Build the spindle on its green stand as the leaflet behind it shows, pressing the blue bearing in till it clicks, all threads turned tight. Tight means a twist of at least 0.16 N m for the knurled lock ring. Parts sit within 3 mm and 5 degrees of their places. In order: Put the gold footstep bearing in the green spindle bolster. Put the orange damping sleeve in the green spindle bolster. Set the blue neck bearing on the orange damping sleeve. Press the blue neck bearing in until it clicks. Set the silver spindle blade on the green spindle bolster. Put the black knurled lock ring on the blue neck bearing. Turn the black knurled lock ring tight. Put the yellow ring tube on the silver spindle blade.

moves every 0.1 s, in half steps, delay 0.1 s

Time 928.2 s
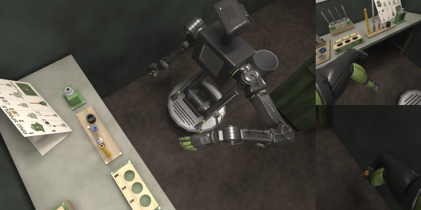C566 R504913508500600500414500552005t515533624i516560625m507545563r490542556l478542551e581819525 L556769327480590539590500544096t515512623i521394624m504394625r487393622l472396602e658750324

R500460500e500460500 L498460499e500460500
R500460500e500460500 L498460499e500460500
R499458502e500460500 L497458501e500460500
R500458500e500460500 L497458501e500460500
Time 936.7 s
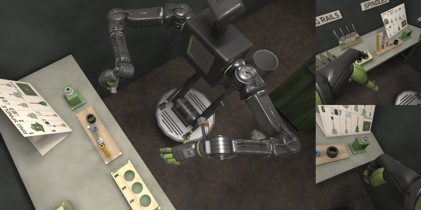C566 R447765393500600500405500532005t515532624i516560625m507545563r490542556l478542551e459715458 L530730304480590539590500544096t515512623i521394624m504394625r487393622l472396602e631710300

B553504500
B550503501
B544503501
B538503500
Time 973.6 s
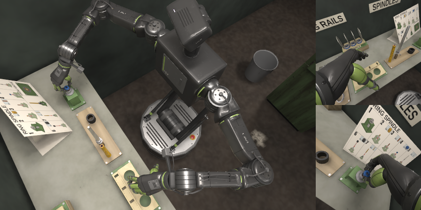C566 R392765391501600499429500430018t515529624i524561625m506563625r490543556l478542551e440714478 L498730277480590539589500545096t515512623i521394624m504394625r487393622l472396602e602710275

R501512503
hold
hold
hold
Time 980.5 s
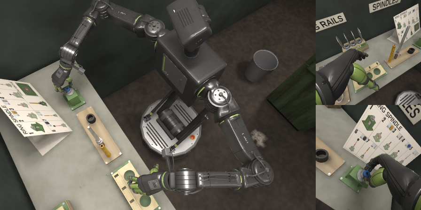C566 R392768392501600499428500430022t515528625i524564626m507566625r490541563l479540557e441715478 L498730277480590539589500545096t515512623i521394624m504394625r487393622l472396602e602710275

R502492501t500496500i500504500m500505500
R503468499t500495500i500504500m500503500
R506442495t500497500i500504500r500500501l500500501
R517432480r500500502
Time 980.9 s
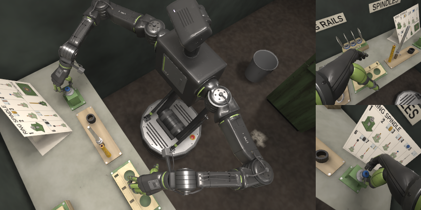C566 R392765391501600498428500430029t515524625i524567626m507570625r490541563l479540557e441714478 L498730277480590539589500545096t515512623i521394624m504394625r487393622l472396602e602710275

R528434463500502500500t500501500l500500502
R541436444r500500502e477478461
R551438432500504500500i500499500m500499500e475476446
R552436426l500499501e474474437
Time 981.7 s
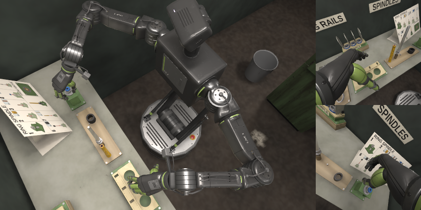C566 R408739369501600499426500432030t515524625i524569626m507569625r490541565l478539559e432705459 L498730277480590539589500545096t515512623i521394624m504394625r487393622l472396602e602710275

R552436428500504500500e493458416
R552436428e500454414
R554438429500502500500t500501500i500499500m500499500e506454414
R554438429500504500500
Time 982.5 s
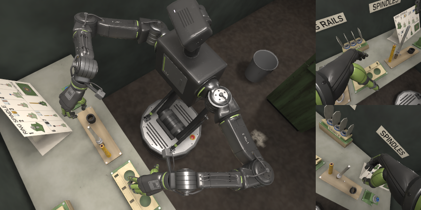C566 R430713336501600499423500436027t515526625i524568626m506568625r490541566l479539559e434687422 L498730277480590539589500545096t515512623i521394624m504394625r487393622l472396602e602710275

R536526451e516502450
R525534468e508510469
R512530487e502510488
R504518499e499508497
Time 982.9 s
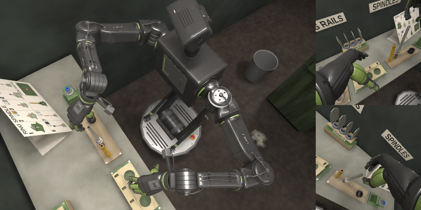C566 R438716323501600500423501437027t515526625i524568626m506568625r490541566l479539559e437687411 L498730277480590539589500545096t515512623i521394624m504394625r487393622l472396602e602710275

hold
R501498504
hold
hold
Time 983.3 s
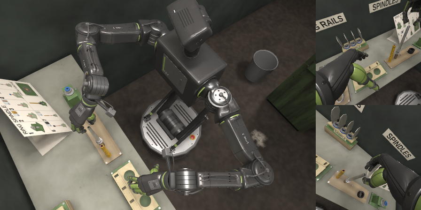C566 R439719323501600499423501437027t515526625i524568626m506568625r490541566l479539559e437688411 L498730277480590539589500545096t515512623i521394624m504394625r487393622l472396602e602710275

hold
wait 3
R498498506
hold
hold
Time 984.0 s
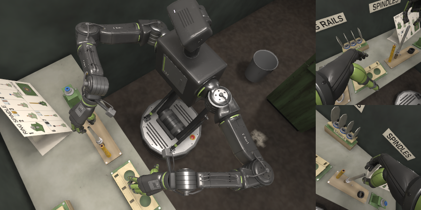C566 R439719323501600499423501437027t515526625i524568626m506568625r490541566l479539559e437688411 L498730277480590539589500545096t515512623i521394624m504394625r487393622l472396602e602710275

hold
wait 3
R501514503
R501532503
R501536503
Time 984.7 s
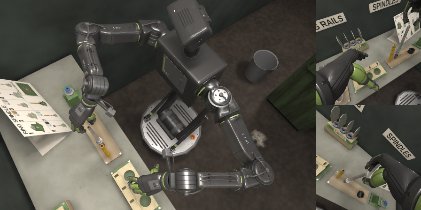C566 R439720323501600499423500436027t515526625i524568626m506568625r490541566l479539559e437689411 L498730277480590539589500545096t515512623i521394624m504394625r487393622l472396602e602710275

R501530503
R501526503
R501522503
R501514504
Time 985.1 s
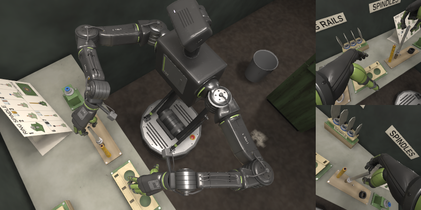C566 R439728323501600500423501437027t515526625i524568626m506568625r490541566l479539559e435693411 L498730277480590539589500545096t515512623i521394624m504394625r487393622l472396602e602710275

hold
hold
Rt500506500i500494500m500495500
hold
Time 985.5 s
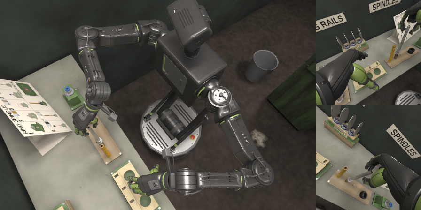C566 R439730323501600499423501437027t515526625i524567626m506568625r490541566l479539559e435694411 L498730277480590539589500545096t515512623i521394624m504394625r487393622l472396602e602710275

Rt500506500i500494500m500495500
Rt500506500i500494500m500495500
Rt500506500i500494500m500495500
Rt500506500i500493500m500495500
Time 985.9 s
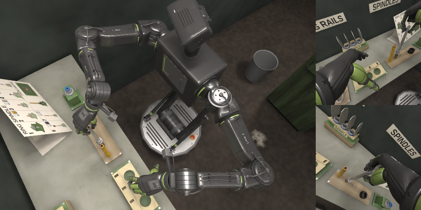C566 R439730323501600500423501437011t515534625i524559626m506561625r490541566l479539559e435694411 L498730277480590539589500545096t515512623i521394624m504394625r487393622l472396602e602710275

Rt500506500i500493500m500495500
Rt500504498i499497499m500498499
Rt501510496i498496497m499497497r500500499l500500499
Rt502515494i498495497m499494497r500500497l500500497
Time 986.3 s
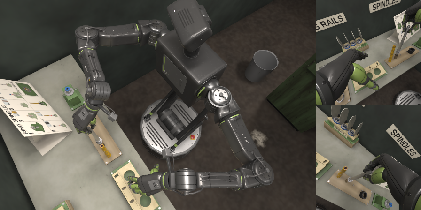C566 R439730323501600500423501437006t515536625i524555626m507558626r490541565l479539559e435694411 L498730277480590539589500545096t515512623i521394624m504394625r487393622l472396602e602710275

R499492502t502516494i498493497m500493497
R501464503m500493497r500500497l501500497
R501430504t501514495r500500497
R501404504l501501498e516452497
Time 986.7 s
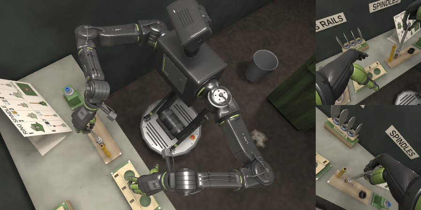C566 R438727323501600500423501437004t515538624i524556626m506558625r490541562l479539556e436693411 L498730277480590539589500545096t515512623i521394624m504394625r487393622l472396602e602710275

R500392508r500500497l500500498e520444498
R489398522
R475412540r499501497l500500498
R459434563
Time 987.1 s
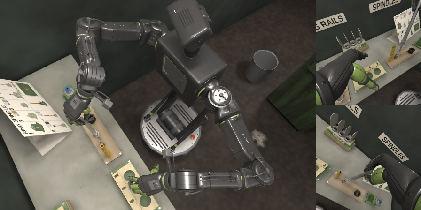C566 R437704326501600499423500436004t515538624i524556626m506558625r491540559l479539554e439682412 L499730277480590539589500545096t515512623i521394624m504394625r487393622l472396602e602710275

R448452580499500502500
R441470588t501513495r500501499l500501499
R440478592e484506579
R440482592e488508578
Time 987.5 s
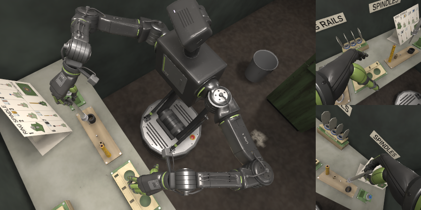C566 R427695340500600499423500436004t515538624i524556626m506558625r490541557l479540552e436680425 L498730277480590539589500545096t515512623i521394624m504394625r487393622l472396602e602710275

R440480592r500501499l500501499e492512573
R440482592502500501500e496514568
R440482592e500512567
R437486593e502514566
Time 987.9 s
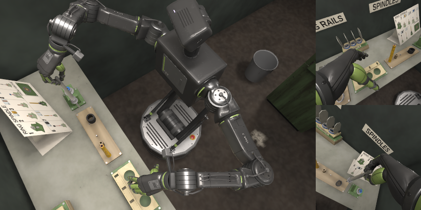C566 R413692363500600499423500436004t515538624i524556626m506558625r490543556l478542551e434683442 L498730277480590539589500545096t515512623i521394624m504394625r487393622l472396602e602710275

R437492593501500503500
R440506590
R445518583
R453522569
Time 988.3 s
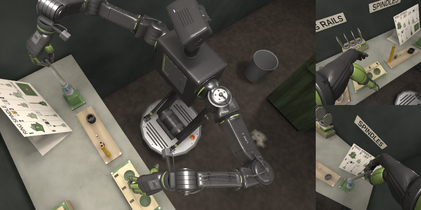C566 R399692383499600499423499436004t515538624i524556626m506558625r490543556l478542551e435687456 L498730277480590539589500545096t515512623i521394624m504394625r487393622l472396602e602710275

R465518550
R483508526
hold
hold
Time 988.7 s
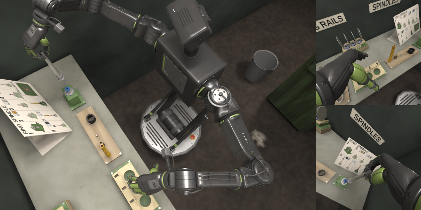C566 R393696392499600499423499436004t515538624i524556626m506558625r490543556l478542551e436692463 L498730277480590539589500545096t515512623i521394624m504394625r487393622l472396602e602710275

hold
hold
hold
hold
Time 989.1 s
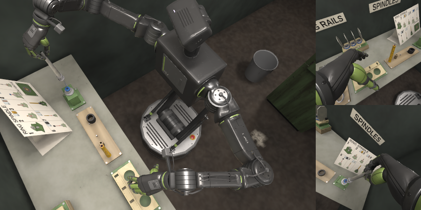C566 R393696392499600500423499436004t515538624i524556626m506558625r490543556l478542551e436692463 L498730277480590539589500545096t515512623i521394624m504394625r487393622l472396602e602710275

R504496499
hold
hold
hold
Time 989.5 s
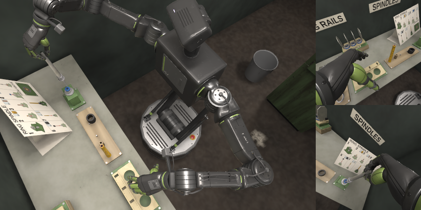C566 R393696391499600500423499436004t515538624i524556626m506558625r490543556l478542551e436692463 L498730277480590539589500545096t515512623i521394624m504394625r487393622l472396602e602710275

hold
hold
hold
R501506503497500501500
R501514503497500503500
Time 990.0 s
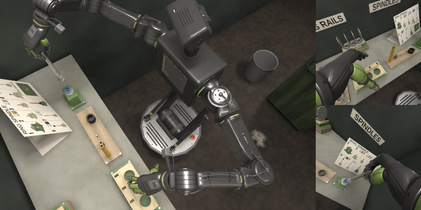C566 R393696391499600500423499436004t515538624i524556626m506558625r490543556l478542551e436692463 L498730277480590539589500545096t515512623i521394624m504394625r487393622l472396602e602710275

R503516505497500503500
R503514505t500513496
R501514503
R502512501
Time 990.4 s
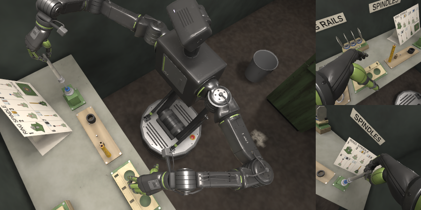C566 R393699392498600498423497436004t515538624i524555626m506558625r490543556l478542551e436694466 L498730277480590539589500545096t515512623i521394624m504394625r487393622l472396602e602710275

R502506501
hold
hold
R502522501e504508514
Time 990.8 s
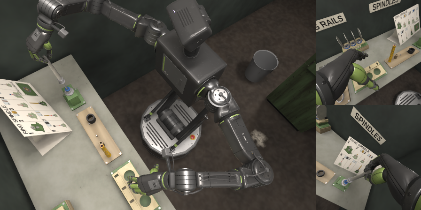C566 R393702392498600498423497436004t515538624i524555626m506558625r490543556l478542551e436695467 L498730277480590539589500545096t515512623i521394624m504394625r487393622l472396602e602710275

R502548501e506514521
R501558503
R501556503
R504542501
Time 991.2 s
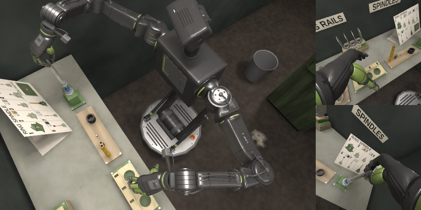C566 R393710392498600498423497436004t515538624i524555626m506558625r490543556l478542551e437698470 L498730277480590539589500545096t515512623i521394624m504394625r487393622l472396602e602710275

R504528501
R502520501
R502518501
R504510501
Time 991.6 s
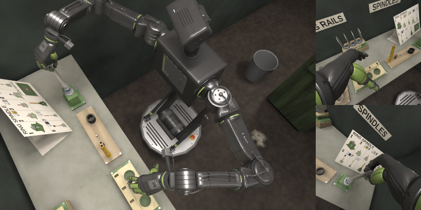C566 R393718392497600498423497436004t515538624i524555626m506558625r490543556l478542551e438701473 L498730277480590539589500545096t515512623i521394624m504394625r487393622l472396602e602710275

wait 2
R501500503t500507498i499496499m500496498
Rt500501500i500499500m500499500
Rt500498500i500502500m500502500
Rt500496500i500504500m500504500
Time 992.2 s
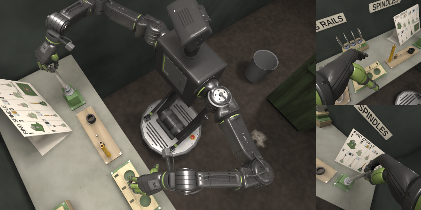C566 R393720392497600498423497436005t514537624i524556626m506558625r490543556l478542551e438702473 L498730277480590539589500545096t515512623i521394624m504394625r487393622l472396602e602710275

R500500500t500490500i501512500m500511500r500499502l500499501
R502494501t500478499i499521499m500523499r500497503l501497503
R504470501t501477500i499523500m500522500r500498506l501498505
R506446500498500499500i500516500m500513500r500499504
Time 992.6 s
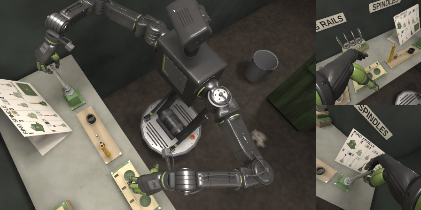C566 R393720392498600498423497436030t514525625i524568626m506571625r490541558l478540552e438702473 L498730277480590539589500545096t515512623i521394624m504394625r487393622l472396602e602710275

R513444493494504498500r500500503l500500502
R519460487491510495500r500500502l500501503
R529486475486514491500r500500502l500500504
R536510465480520490500r500500502l500500502
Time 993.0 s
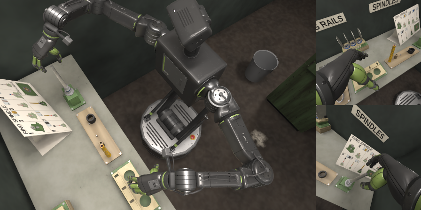C566 R395710390499600494421496439060t515509625i524584626m506584625r490540563l478539557e437699470 L498730277480590539589500545096t515512623i521394624m504394625r487393622l472396602e602710275

R540522460477524487500r500500502l501500501
R542526459477524487500r500500502
R543530457477524486500e499506502
R543532457474524488500
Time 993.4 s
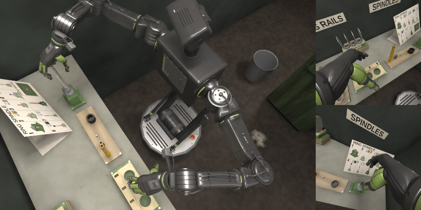C566 R403714380506597478411495454060t515509625i524584626m506584625r490540565l479539559e437701470 L498730277480590539589500545096t515512623i521394624m504394625r487393622l472396602e602710275

R544538459475524486500
R544548459477522487500
R542562459479522487500
R537572463480520490500
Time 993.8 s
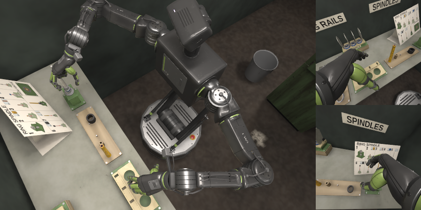C566 R413723370509591460404497471060t515509625i524584626m506584625r490540566l479539559e436704469 L498730277480590539589500545096t515512623i521394624m504394625r487393622l472396602e602710275

R530580472486514491500
R522580482491508495500
R514582488495504496500
R509582492496502499500e500528494
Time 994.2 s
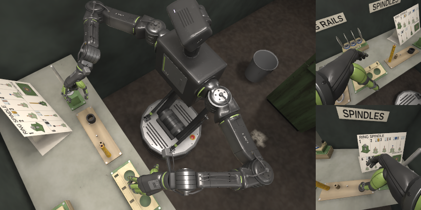C566 R419740362509586450402500483060t515509625i524584626m506584625r490540566l479539559e435711466 L498730277480590539589500545096t515512623i521394624m504394625r487393622l472396602e602710275

R508584496e501526498
R507580498
R508582496
R506582495
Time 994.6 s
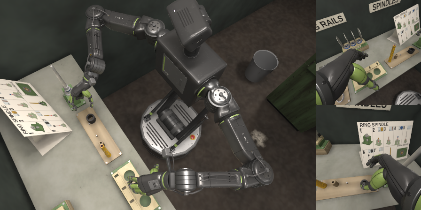C566 R420757361509585448401500483060t515509625i524584626m506584625r490540566l479539559e435718466 L498730277480590539589500545096t515512623i521394624m504394625r487393622l472396602e602710275

R506580495
R505574497
R504560499e502524488
R502542501e500512492
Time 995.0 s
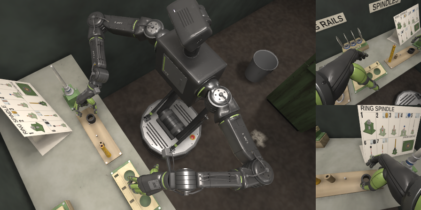C566 R421777359509585449401500484060t515509625i524584626m506584625r490540566l479539559e435726463 L498730277480590539589500545096t515512623i521394624m504394625r487393622l472396602e602710275

R501522503
hold
hold
hold
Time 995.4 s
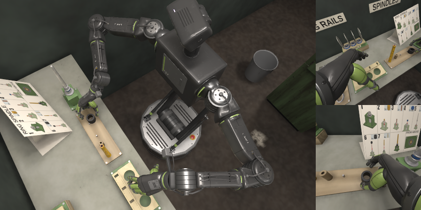C566 R421783359508585449401500484060t515509625i524584626m506584625r490540566l479539559e436728463 L498730277480590539589500545096t515512623i521394624m504394625r487393622l472396602e602710275

hold
hold
hold
R499498502
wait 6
R500512500502500501500
R500526500
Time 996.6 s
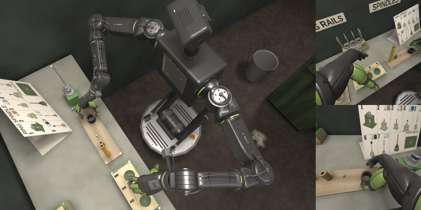C566 R421783359508585449401500484060t515509625i524584626m506584625r490540566l479539559e435728463 L498730277480590539589500545096t515512623i521394624m504394625r487393622l472396602e602710275

R501530503503502499500
R501526503
R501522503
R501520503
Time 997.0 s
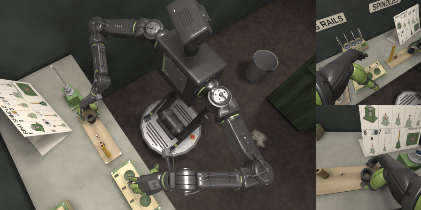C566 R421789359508586450401501484060t515509625i524584626m506584625r490540566l479539559e436731461 L498730277480590539589500545096t515512623i521394624m504394625r487393622l472396602e602710275

R501510503
hold
hold
Rt500504500i500496500m500495500
hold
